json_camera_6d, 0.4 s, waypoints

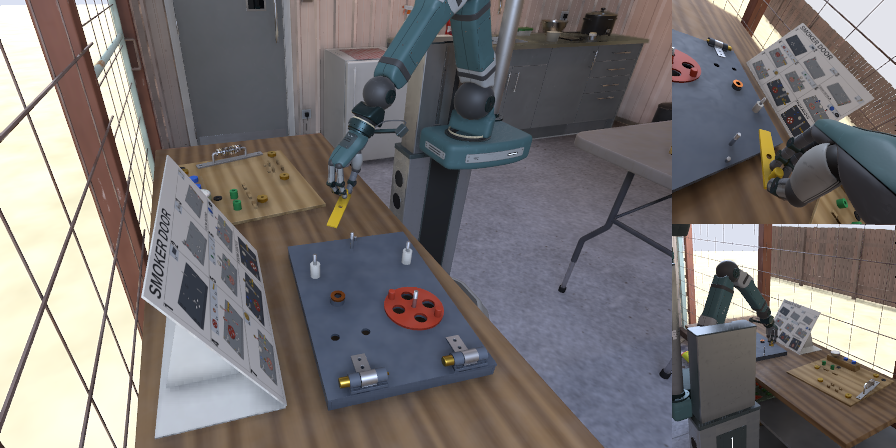R 21 -79 975, -2 84 54, -75 34 -56, 6, tips 15 33 124, 25 55 126, 7 54 125. Base. Camera 581, 1 -85 -53
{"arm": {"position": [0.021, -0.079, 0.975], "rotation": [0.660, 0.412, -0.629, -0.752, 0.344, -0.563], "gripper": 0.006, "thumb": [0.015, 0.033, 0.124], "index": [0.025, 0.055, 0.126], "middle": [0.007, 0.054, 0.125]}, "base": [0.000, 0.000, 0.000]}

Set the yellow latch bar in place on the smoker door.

{"arm": {"position": [0.046, -0.028, 0.937], "rotation": [0.734, 0.369, -0.570, -0.679, 0.378, -0.629], "gripper": 0.000, "thumb": [0.016, 0.041, 0.122], "index": [0.023, 0.050, 0.124], "middle": [0.006, 0.051, 0.124]}, "base": [0.000, 0.000, 0.000]}
